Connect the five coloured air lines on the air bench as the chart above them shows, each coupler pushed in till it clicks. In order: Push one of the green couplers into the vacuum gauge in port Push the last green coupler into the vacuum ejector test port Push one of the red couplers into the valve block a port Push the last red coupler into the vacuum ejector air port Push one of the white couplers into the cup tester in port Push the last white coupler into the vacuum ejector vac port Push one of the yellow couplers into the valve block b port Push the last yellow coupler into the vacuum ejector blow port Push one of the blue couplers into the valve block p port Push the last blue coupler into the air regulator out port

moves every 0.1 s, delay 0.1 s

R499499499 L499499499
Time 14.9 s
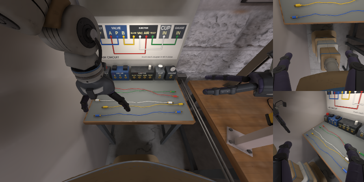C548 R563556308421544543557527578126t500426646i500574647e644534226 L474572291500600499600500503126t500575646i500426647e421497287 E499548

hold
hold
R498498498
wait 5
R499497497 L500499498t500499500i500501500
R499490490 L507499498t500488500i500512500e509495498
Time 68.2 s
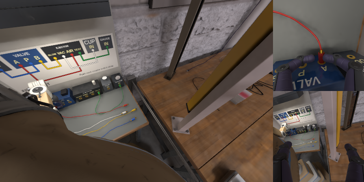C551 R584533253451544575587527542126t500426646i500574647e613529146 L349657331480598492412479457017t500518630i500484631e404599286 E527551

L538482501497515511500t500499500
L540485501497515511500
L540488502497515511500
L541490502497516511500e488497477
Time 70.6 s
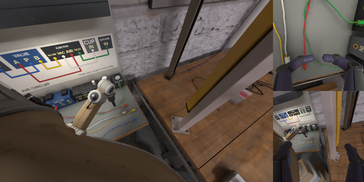C551 R584534253451544575587527542126t500426646i500574647e612529146 L456648344490596526453473584016t500517630i500484631e429611273 E527551

L534510506498516492500
L529509505498514492500
L522508504498511494500
L516506503499507496500
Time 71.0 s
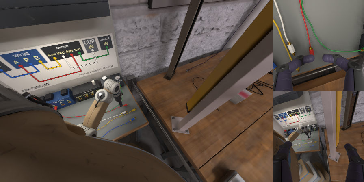C551 R584534253451544575587527542126t500426646i500574647e612529146 L471652347506597523470480593016t500517630i500484631e442612273 E527551

L507503501500503498500
L501500500500501499500
hold
hold
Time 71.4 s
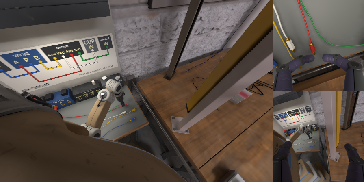C551 R584534253451544575587527542126t500426646i500574647e612529146 L474654348509597522474481595016t500517630i500484631e446612273 E527551

hold
hold
hold
L497499500
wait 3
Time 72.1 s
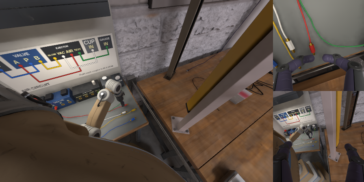C551 R584534253451544575587527542126t500426646i500574647e612529146 L474654348509597522474481595016t500517630i500484631e446612273 E527551

L502506497496496501500t500503500i500497500
L504514494491493502500
L505519495488490504500
L503521497487490504500
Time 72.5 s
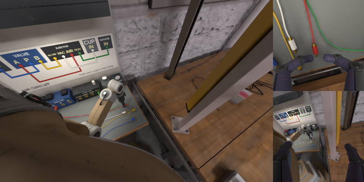C551 R584534253451544575587527542126t500426646i500574647e612529146 L475658346506599514468488594021t500519630i500481631e446611275 E527551

L501520498489491504500
L500517498492493502500
L499514499496496501500
L499512499
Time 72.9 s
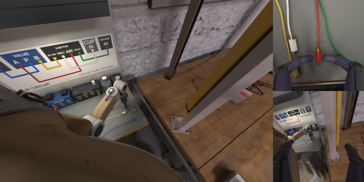C551 R584534253451544575587527542126t500426646i500574647e612529146 L476666345501600500457500590022t500520630i500481631e448609282 E527551

L499507500
hold
hold
hold
L499499499
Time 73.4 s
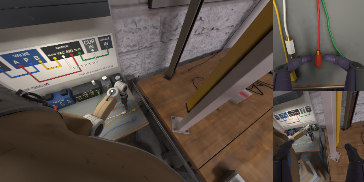C551 R584534253451544575587527542126t500426646i500574647e612529146 L476669345500600500457500590022t500520630i500481631e448609283 E527551

hold
L500499499
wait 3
Lt500493500i500506500
hold
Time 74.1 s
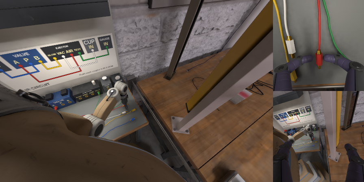C551 R584534253451544575587527542126t500426646i500574647e612529146 L476669345500600500457500590022t500519630i500481631e448609283 E527551

Li500506499
Lt500497499i500506499
Lt500499498i500506497
hold
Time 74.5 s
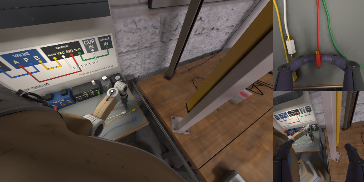C551 R584534253451544575587527542126t500426646i500574647e612529146 L476669345500600500457500590011t500514631i500486631e448609283 E527551

L498496500t500497498i500506497
L497491500
L496486499501498499500
L494483499504495498500t500496498i500505498
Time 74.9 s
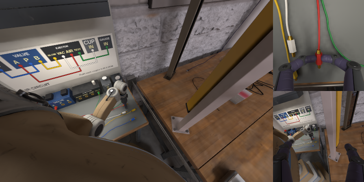C551 R584534253451544575587527542126t500426646i500574647e612529146 L476667345501600500457500590009t500514630i500488630e448609283 E527551

L490482500507492496500i500506497
L485481501510489495500t500495497i500507496
L481482501511486495500t500494497i500508496
L478483501511484495500i500509496
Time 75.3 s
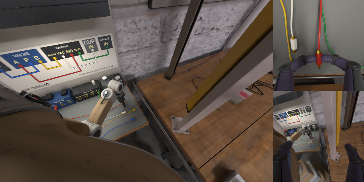C551 R584534253451544575587527542126t500426646i500574647e612529146 L471659346505599512445493583008t500513630i500488630e446611277 E527551

L477485501509484495500t500494497i500510495
L476487501508483495500t500493496i500511494
L474489501507483495500t500492495i500512493
L473490501506482496500
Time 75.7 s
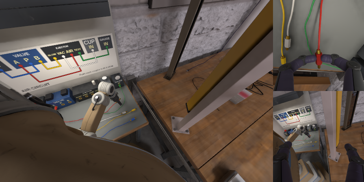C551 R584534253451544575587527542126t500426646i500574647e612529146 L462653347508596527426488566008t500513630i500488631e442612268 E527551

L472492501505481497500t500491495i500514492
L470493501504481497500e487500492
L470495500502481497500t500490494i500515491
L471496500501481497500
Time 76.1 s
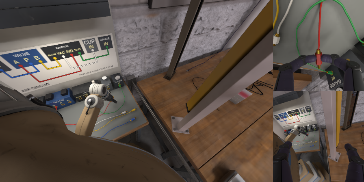C551 R584534253451544575587527542126t500426646i500574647e612529146 L451650347505594535411488544008t500513630i500488631e439612263 E527551

L471498500499481497500t500489493i500517490
L471500499498481496500
L471502499497481496500i500518489
L472503499496481497500t500488492i500519488
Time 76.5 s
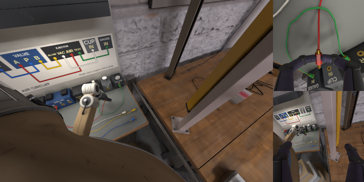C551 R584534253451544575587527542126t500426646i500574647e612529146 L439650347501594534402494518008t500513630i500488631e438612262 E527551

L471504500495481496500
L472505501495482496500t500487492i500520487
L473507502494483495500
L472508503493482495500t500486491i500521486
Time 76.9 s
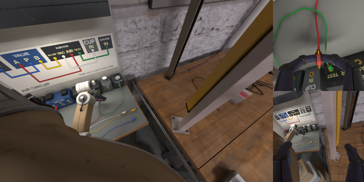C551 R584534253451544575587527542126t500426646i500574647e612529146 L428652347498596527400501491008t500513630i500488631e438612266 E527551

L474509505492483494500t500486490i500522485
L475509508491484493500
L477509511491486493500t500485489i500523483
L481509513491488494500
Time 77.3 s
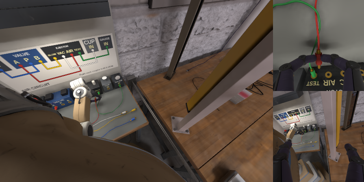C551 R584534253451544575587527542126t500426646i500574647e612529146 L417657349503599515406508467007t500512630i500488631e437611276 E527551

L485508513492491495500t500484488i500525482
L489505511494494496500
L494502508496497498500
Lt500483488i500526481
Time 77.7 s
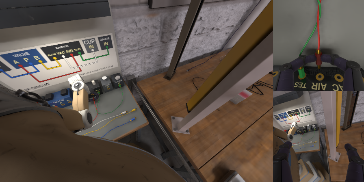C551 R584533253451544575587527542126t500426646i500574647e612529146 L412660354509599505411511455007t500512630i500488631e434608289 E527551

L499499500
hold
hold
L496499506
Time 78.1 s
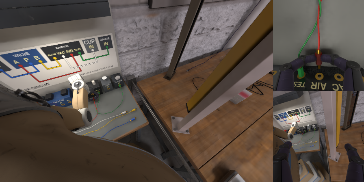C551 R584533253451544575587527542126t500426646i500574647e612529146 L412660355509599505411510455007t500512630i500488631e433607291 E527551

L494499512
L493498513
L494498510
L494499508
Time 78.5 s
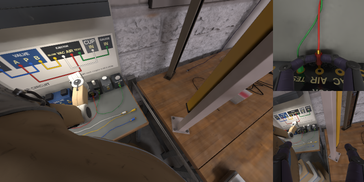C551 R584534253451544575587527542126t500426646i500574647e612529146 L410660359509599504411510455007t500512630i500488631e432605295 E527551

L495499508
L495498508
L495498509
L494499510
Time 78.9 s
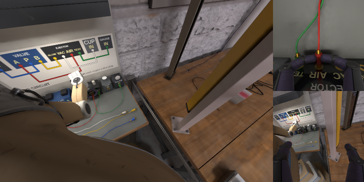C551 R584534253451544575587527542126t500426646i500574647e612529146 L408660362509599504411510455007t500512630i500488631e431603299 E527551

L493498511
hold
hold
L498498502
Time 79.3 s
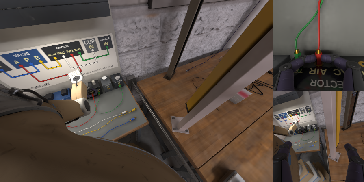C551 R584534253451543575587527542126t500426646i500574647e612529147 L407661365509599504411510455007t500512630i500488631e429601302 E527551

L500498498
L500498497
hold
hold
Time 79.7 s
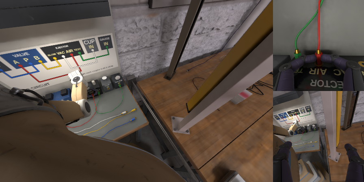C551 R584533253451544575587527542126t500426646i500574647e612529146 L407660363509599505411510455007t500512630i500488631e431602299 E527551

hold
L500499498t500487491i500521486
L500499499t500495497i500508496
Lt500501500i500499500
L500498499t500503500i500497500
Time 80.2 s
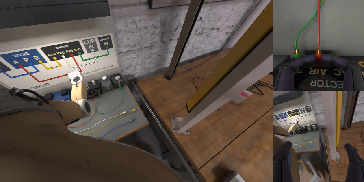C551 R584533253451544575587527542126t500426646i500574647e612529146 L407660364509599505411510455007t500512630i500488631e430602300 E527551

L502491497t500505500i500495500
L505484494502501501500
L509482492505505505500t500502500
L512484491508509509500
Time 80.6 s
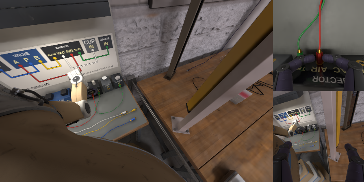C551 R584533253451544575587527542126t500426646i500574647e612529146 L408657363508599506411510456016t500517630i500484631e431603298 E527551

L516487490510511511500
L518489490510512512500
L519490490509512512500t500499500
L519491490509513512500
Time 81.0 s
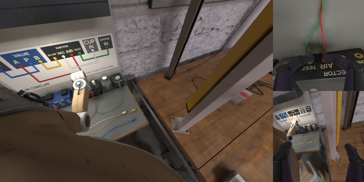C551 R584534253451544575587527542126t500426646i500574647e612529146 L414652360495598518405501469018t500517630i500483631e431609285 E527551

L519493490509513512500
L521493489508513511500
L524494488506515510500
L525494488503516508500e470491495
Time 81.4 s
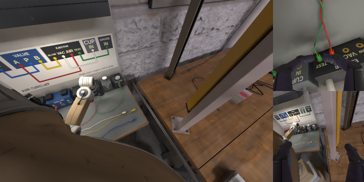C551 R584534253451544575587527542126t500426646i500574647e612529146 L422648356482593532402485487017t500517630i500483631e422610273 E527551

L527495486500517507500e477492500
L527496486498518505500e489496502
L528496486496519504500e501500500
L527497487494518502500e510504498
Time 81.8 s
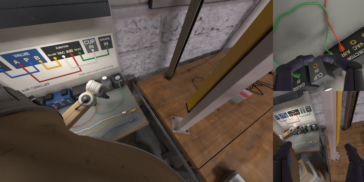C551 R584533253451544575587527542126t500426646i500574647e612529146 L434647351480590538404474510017t500517630i500483631e411606272 E527551

L527498486493518501500
L526499486493518500500
L525500487493518499500
L525501487493518498500
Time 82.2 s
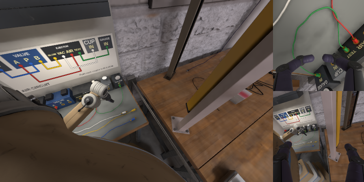C551 R584534253451544575587527542126t500426646i500574647e612529146 L446646345487593534411474537017t500517630i500483631e416608271 E527551

L524502486493518498500
L524503486494519498500
L524504486495519498500
L524505486496519498500
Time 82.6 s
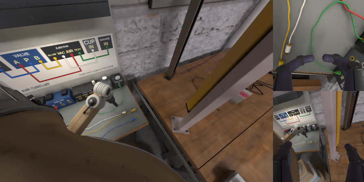C551 R584534253451544575587527542126t500426646i500574647e612529146 L456647340497596527423480561017t500517630i500483631e426611267 E527551

L524507485497519498500
L523508485498518498500
L521508486499517498500
L519508487500516498500
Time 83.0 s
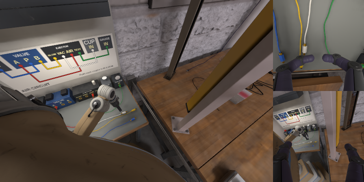C551 R584534253451544575587527542126t500426646i500574647e612529146 L467650334506597522443485581017t500517630i500483631e434612263 E527551

L514507490501512499500
L510506492501508500500
L505503496501504500500
hold
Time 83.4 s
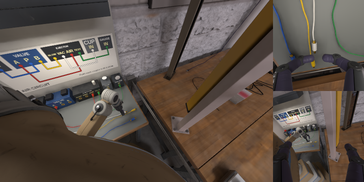C551 R584534253451544575587527542126t500426646i500574647e612529146 L474654330511597521458485589017t500517630i500483631e436612259 E527551

hold
hold
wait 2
L498499500
hold
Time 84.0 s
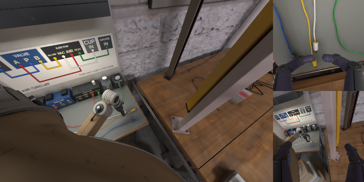C551 R584534253451544575587527542126t500426646i500574647e612529146 L475654329512597522459485590017t500517630i500483631e436612259 E527551

L498499500
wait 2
L499507500495500502500t500504500i500497500
L499515500491499504500
L500520500488499506500i500498499
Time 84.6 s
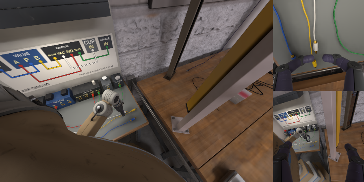C551 R584534253451544575587527542126t500426646i500574647e612529146 L475655329511598519459487590018t500517630i500483631e437612260 E527551

L500520500488499507500
L499519500490500506500
L499517500493500504500
L499513499496500501500
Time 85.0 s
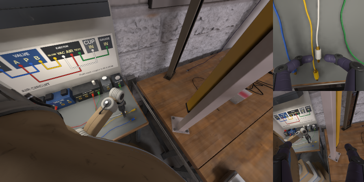C551 R584534253451544575587527542126t500426646i500574647e612529146 L474664329502600503459498591023t500520630i500481630e441612268 E527551

L499510499
L499506500500500500500
hold
hold
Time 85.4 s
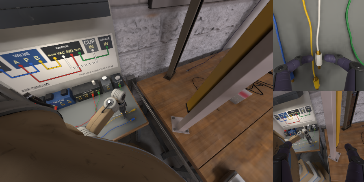C551 R584534253451544575587527542126t500426646i500574647e612529146 L475669329500600500459501591023t500520630i500481630e442612269 E527551

hold
Lt500493499i500505500
hold
Lt500495500
Lt500497500i500505500
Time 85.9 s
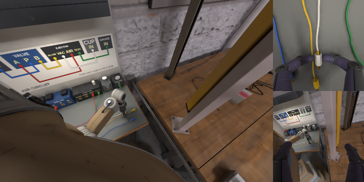C551 R584534253451544575587527542126t500426646i500574647e612529146 L475669329500600500459500591015t500515630i500484630e442612269 E527551

Li500505500
Lt500502500i500502500
L498496500t500498498i500506497
L498491500t500497498
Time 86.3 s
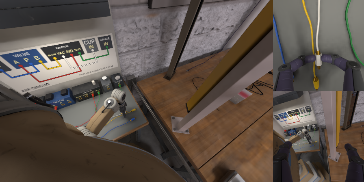C551 R584534253451544575587527542126t500426646i500574647e612529146 L475669329500600500459500591010t500514630i500487631e442612269 E527551

L497486501501497499500
L497484503503493499500t500496498i500506497
L495483505505489499500i500507497
L492482507507486499500t500495497i500507496
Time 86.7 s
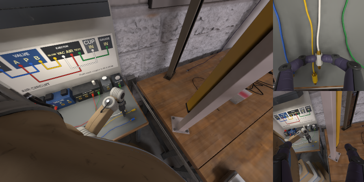C551 R584534253451544575587527542126t500426646i500574647e612529146 L474664329501600502454499589009t500514630i500488630e441612269 E527551

L490482509507483498500t500494497i500508496
L489484512508482498500i500509495
L488486513508482498500
L488488513507482499500t500493496i500511494
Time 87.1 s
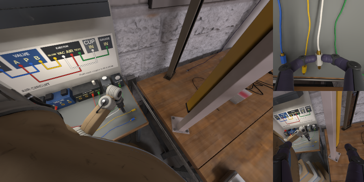C551 R584534253451544575587527542126t500426646i500574647e612529146 L471657334501599512435491576009t500514630i500488630e436612269 E527551

L488490514507482499500
L487491515508482499500t500492495i500512493
L486493515508482498500t500491495i500513493e481496511
L486494515507482498500i500514492
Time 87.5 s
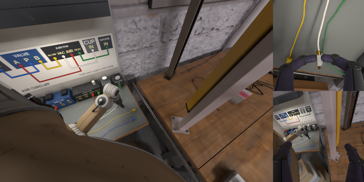C551 R584534253451544575587527542126t500426646i500574647e612529146 L466653340498597523418485555008t500514630i500488630e429611272 E527551

L485495516507481498500
L485497517506482497500t500490494i500516491
L485499518506481496500
L484501518505481496500t500489493i500517489
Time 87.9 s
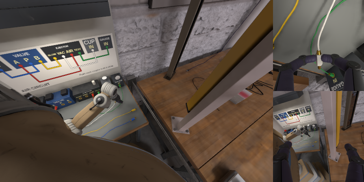C551 R584534253451544575587527542126t500426646i500574647e612529146 L460651347494595531406484530008t500513630i500488630e424610276 E527551

L484502518503482495500
L484504518500482493500t500488492i500518488
L485505517498483492500
L485505517496483491500t500487492i500519487
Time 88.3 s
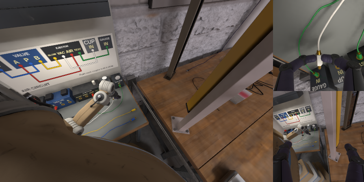C551 R584534253451544575587527542126t500426646i500574647e612529146 L454653355493594533400491504008t500513630i500489631e426610278 E527551

L486506516494484491500t500486491i500520486
L487507516492485490500
L488507515492486489500t500486490i500521485
L488507515492486489500t500485490i500522484
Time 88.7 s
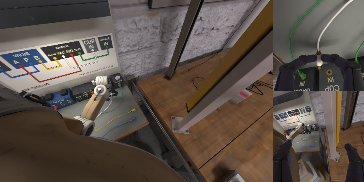C551 R584534253451544575587527542126t500426646i500574647e612529146 L448656361499597524402504480008t500513630i500489631e438610283 E527551

L489506514492488490500
L490505513492489490500t500484489i500523483
L492504512493491491500
L493503511495493494500t500484488i500525482
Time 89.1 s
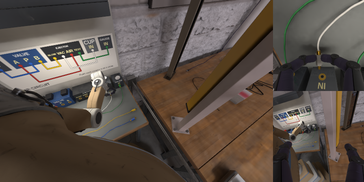C551 R584534253451544575587527542126t500426646i500574647e612529146 L444659367512598513409516462008t500513630i500489631e445606293 E527551

L495502508497496497500
Lt500483488i500525481
hold
hold
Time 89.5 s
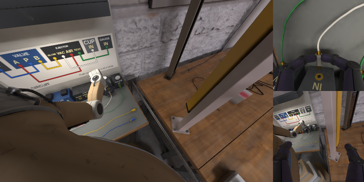C551 R584534253451544575587527542126t500426646i500574647e612529145 L443661370518598508413519455007t500513630i500489631e446602300 E527551

hold
hold
hold
L500499499
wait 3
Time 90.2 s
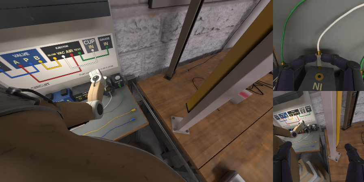C551 R584534253451544575587527542126t500426646i500574647e612529146 L443661370517598508413519455007t500513630i500489631e446602300 E527551

L497498505
L495497510
L493497511
L493498510
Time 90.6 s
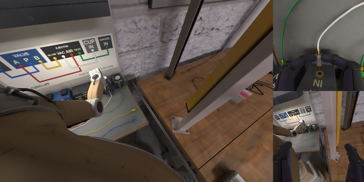C551 R584534253451544575587527542126t500426646i500574647e612529146 L442660373517598508413519455007t500513630i500489631e446601302 E527551

L494498509
L496498508
L495499508
L494499509
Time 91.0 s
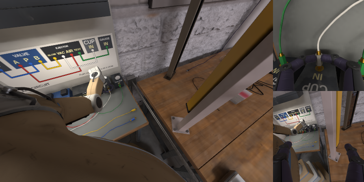C551 R584534253451544575587527542126t500426646i500574647e612529146 L440660377517598508413519455007t500513630i500489631e444598306 E527551

L493498510
L494498510
L494497509
hold
